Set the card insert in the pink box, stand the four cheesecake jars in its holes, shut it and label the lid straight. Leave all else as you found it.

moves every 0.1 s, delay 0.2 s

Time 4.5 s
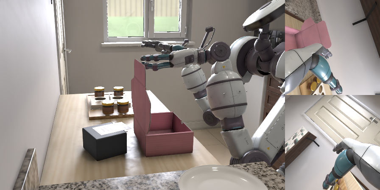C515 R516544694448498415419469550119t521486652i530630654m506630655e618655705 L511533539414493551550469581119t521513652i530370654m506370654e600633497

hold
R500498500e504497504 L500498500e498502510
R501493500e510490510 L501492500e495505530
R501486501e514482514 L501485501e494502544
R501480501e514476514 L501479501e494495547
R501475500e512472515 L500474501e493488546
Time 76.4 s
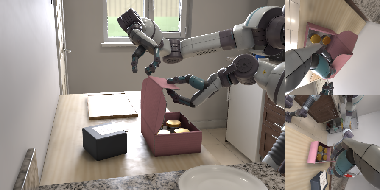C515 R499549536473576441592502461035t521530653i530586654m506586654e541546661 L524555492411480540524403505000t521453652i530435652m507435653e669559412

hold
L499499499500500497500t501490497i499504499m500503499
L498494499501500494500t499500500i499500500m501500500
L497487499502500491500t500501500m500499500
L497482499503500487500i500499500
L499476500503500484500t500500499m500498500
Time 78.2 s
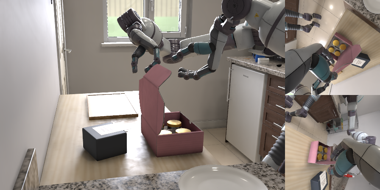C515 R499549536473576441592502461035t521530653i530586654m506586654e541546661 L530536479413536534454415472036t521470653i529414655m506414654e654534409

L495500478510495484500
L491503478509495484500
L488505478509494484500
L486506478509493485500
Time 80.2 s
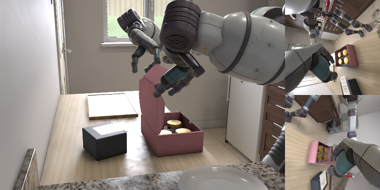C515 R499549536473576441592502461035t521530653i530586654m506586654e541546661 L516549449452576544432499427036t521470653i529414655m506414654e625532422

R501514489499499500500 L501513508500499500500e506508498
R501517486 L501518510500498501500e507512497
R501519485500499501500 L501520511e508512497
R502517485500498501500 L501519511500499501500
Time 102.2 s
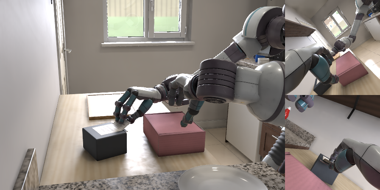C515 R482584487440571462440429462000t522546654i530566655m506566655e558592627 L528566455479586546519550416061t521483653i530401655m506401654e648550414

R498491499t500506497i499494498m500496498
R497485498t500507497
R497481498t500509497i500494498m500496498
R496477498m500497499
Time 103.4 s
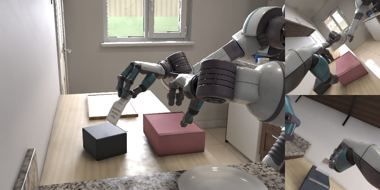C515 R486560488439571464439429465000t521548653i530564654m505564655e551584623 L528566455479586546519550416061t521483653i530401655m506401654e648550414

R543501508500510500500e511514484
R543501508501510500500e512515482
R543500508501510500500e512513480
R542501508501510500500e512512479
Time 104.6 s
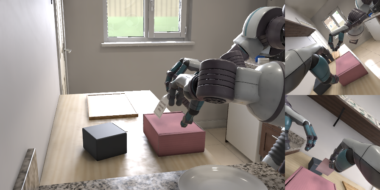C515 R526559497431571484431429484000t521548653i530564654m505564655e562597608 L528566455479586546519550416061t521483653i530401655m506401654e648550414

hold
R499505499500501500500
R499510498501501500500 L499501501
R499514498 L497501505
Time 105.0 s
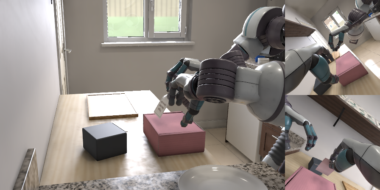C515 R526559497431571484431430484000t521548653i530564654m505564655e562597608 L528566455479586546519550416061t521483653i530401655m506401654e648550414

R499514498 L493502511
R500514499e503503504 L486504522
R501512500e502502504 L480506532
R503512502e504504504 L475507540
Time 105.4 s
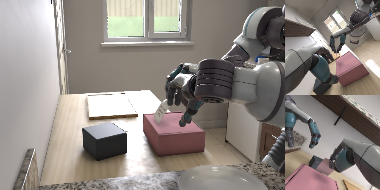C515 R525564496431571485431430484000t521548653i530564654m505564655e564599609 L527566457479586546519550416061t521483653i530401655m506401654e647550415

R507513503e506506504 L473508543
R512514503e508507504 L474509544
R515515503e509508504 L478508544
R514516503e509508505 L487508542
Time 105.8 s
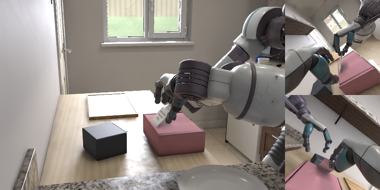C515 R527570496431571486431430484000t521548653i530564654m505564655e565601611 L517569472480586546519550416061t521483653i530401655m506401654e637553420

R512518503e508508505 L496508541
R509515502501501500500e507506504 L502509538
R506511501 L505510534
R503507500500500500500 L504510521
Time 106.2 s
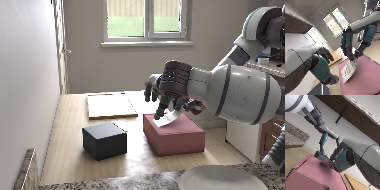C515 R533576497431571485431430484000t521548653i530564654m505564655e569604613 L510573490480586546519550415061t521483653i530401655m506401654e630556425

L502512509501500500500
R500501500 L500508502
L500504500
hold
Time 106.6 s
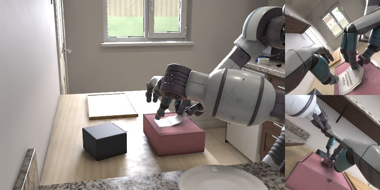C515 R534580498431571486431430484000t521548653i530564654m505564655e570606614 L512577500479586546519550416061t521483653i530401655m506401654e631559427

hold
hold
L500501499
L499502499
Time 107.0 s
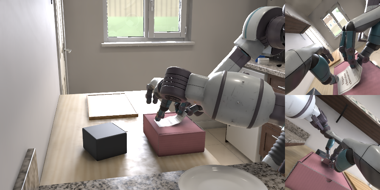C515 R534580498431571486431430484000t521548653i530564654m505564655e570606614 L512578500479586547519550416061t521483653i530401655m506401654e631560427

L498503498
L498502498
L498501499
L499501500
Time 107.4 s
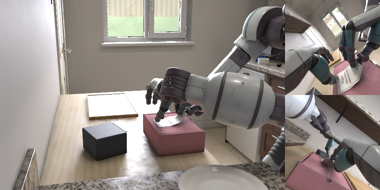C515 R534580498431571486431430484000t521548653i530564654m505564655e570606614 L511579500479586547519550416061t521483653i530401655m506401654e630560427

L500502500
hold
L501502500
L503502501
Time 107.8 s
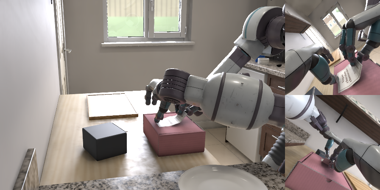C515 R534580498431571486431430484000t521548653i530564654m505564655e570606614 L511579500479586547519550416061t521483653i530401655m506401654e630560427

L506502501
L508502502t501502500
L509502502
L507502502
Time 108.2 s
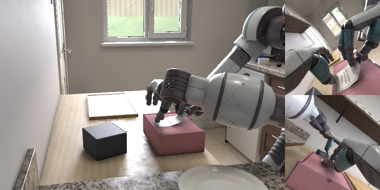C515 R534580498431571486431430484000t521548653i530564654m505564655e570606614 L512580500479586546519550416060t520481653i530401655m506401654e631561427

L505501501
Rt499508498m501496498 L502501501t502503500
Lt502504500
Lt503504500
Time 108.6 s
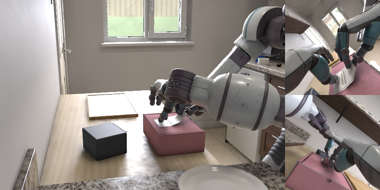C515 R535580498431571486431430484000t521548653i530564654m505564655e570606614 L515580500479586546519550416060t520481653i530401655m506401654e634561426

hold
Rt500504499i500498500m500498499 L500502500
Rt500500499i500499500m499500500
Rt500499500i500501500m500501500
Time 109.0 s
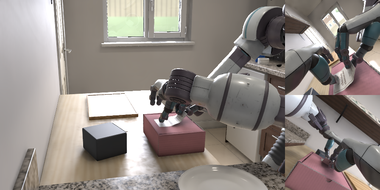C515 R535580498431571486431430484000t521548654i530564654m506564655e570606614 L515580500479586546519550416061t521482653i530401655m506401654e634561426

Lt503504501
Rt500499500i500502500m501502500
Ri500502500m500502500 Lt503505501
Rt500495500i500505500m500505500
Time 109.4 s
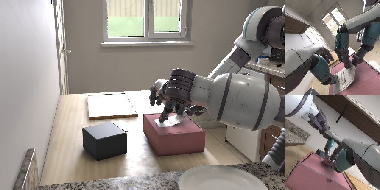C515 R534580498431571486431430484000t521546654i530565655m506565655e570606614 L515580500479586546519550416060t521482653i530401655m506401654e634561426

Rt500491500i500509500m500510500
Rt500487499i500511500m500512500
Rt500487499i500510500m500510500
Rt500490499 L500502500t502505500
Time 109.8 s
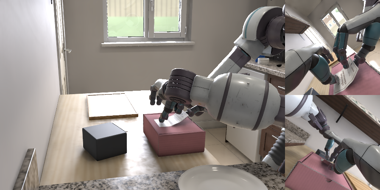C515 R534580498431571486431430484012t522539654i530572654m506573655e570606614 L515580500479586546519550416060t521482653i530401655m506401654e634561426

hold
R502499500
R503499500t499499500 L500502500t500505500
R505499501t499501500
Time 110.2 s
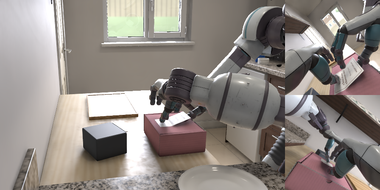C515 R534580498431571486431429484030t522529653i530580655m506580655e570606615 L515580500479586546519550416061t523483653i530401655m506401654e634561426

R506499501t499502500 L500501500t499505500
R506499501t499502500 Lt498505500
R506499501t500504501 L500502500
R505500501t500505501 Lt498504500
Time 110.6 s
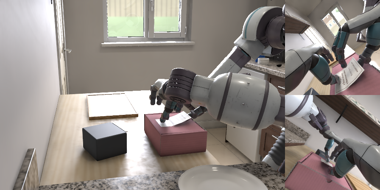C515 R536580498431571486431429484029t521530652i530580655m506580655e571606614 L516579501480586546520550416062t523483653i530401655m506401654e634561426

R505500501 Lt498504500
R503500501 Lt497504500
hold
Lt497503500
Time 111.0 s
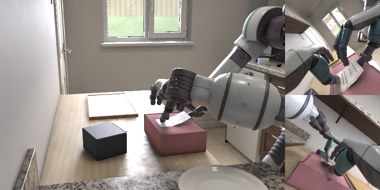C515 R538579499431571486431430484025t521535653i530580655m506580655e572607614 L516579501480586547520550416062t523484653i530401655m506401654e634561426

hold
hold
hold
R505499501
R509497505e499500500 Lt497503500
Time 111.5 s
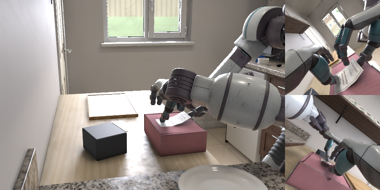C515 R538579499431571486431430484024t521535653i530580655m506580655e572607614 L516579501480586546520550416062t522483653i530401655m506401654e634561426

R506492516e496498510
R499487527e494496522
R492485537e493494532
R486484543e492491539
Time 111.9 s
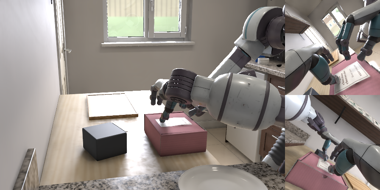C515 R541577503431571486431429484024t521535653i530580655m506580655e571607616 L516580500480586547520550416061t521483653i530401655m506401654e634561425

R480485543e492489543 L504502501
R475486541e493486544 L509502503t499503501
R471488538e494484545 L515502503t501502501
R469489538e494482546 L519502504t503502501
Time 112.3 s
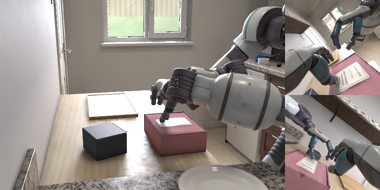C515 R536571519431571486431430484024t521535653i530580655m506580655e568603631 L516580501479586546520550416062t519483653i530401655m506401654e635561425

R469489538e496481546 L521502505
R469489537e498480545 L520502505t504503500
R472490534e500480541 L519501505t504503500
R476492530e501482536 L520501504t503502500
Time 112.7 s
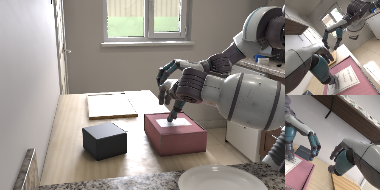C515 R521565537431571486431430484024t521535653i530580655m506580655e566596651 L524580503479586546519550416061t519483654i530401655m506401654e641562422

R483494521e501487525 L520501504t503501500
R489495512e501492514 L520501504
R495498505e501496506 L520500504
R498499502 L519497504
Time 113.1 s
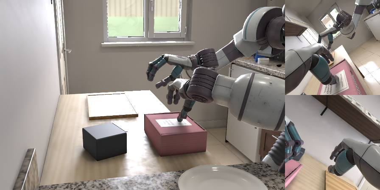C515 R513562548431571486431430484024t521535653i530580655m506580655e566588666 L532580504479586546519550416062t522484654i530401655m506401654e647562419

L512487502t499499500
L505476498
L499471486t498498500e500485494
R499501500 L496473473e501484493
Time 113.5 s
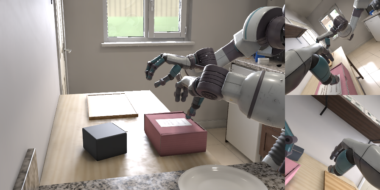C515 R511562549431571486431430484024t521535653i530580655m506580655e566587668 L539576506479586547519550416063t523484654i530401655m506401654e653561417

L494475460e502486494
L493480453e502489495
L492481450e502488495
L492483451e500488496
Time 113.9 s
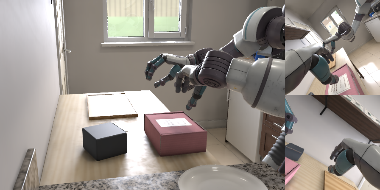C515 R511562549431571486431430484024t521535653i530580655m506580655e566587668 L537565493479586547519550416061t521483654i530401655m506401654e654555414

L493483455
L494485460
L495490471
L496494483
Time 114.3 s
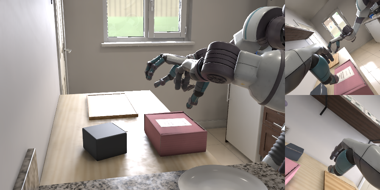C515 R511562549431571486431430484024t521535653i530580655m506580655e566587668 L535558473479586547519551416061t521483654i530401655m506401654e654550413

L498498493
L499499497
hold
hold
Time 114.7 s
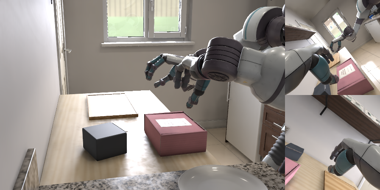C515 R511562549431571486431430484024t521535653i530580655m506580655e566587668 L533555466479586547519551416061t521483654i530401655m506401654e652549413

hold
hold
hold
hold
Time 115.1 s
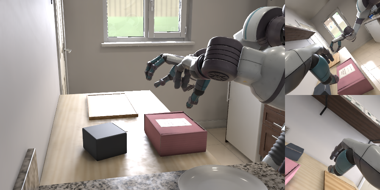C515 R511562549431571486431430484024t521535653i530580655m506580655e566587668 L533555466479586547519550416061t521483654i530401655m506401654e652549413

hold
hold
hold
hold
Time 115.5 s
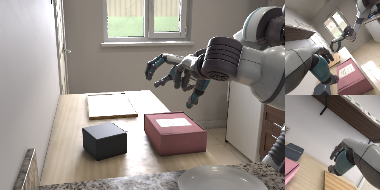C515 R511562549431571486431430484024t521535653i530580655m506580655e566587668 L533555466479586547519550416061t521483654i530401655m506401654e652549413

done
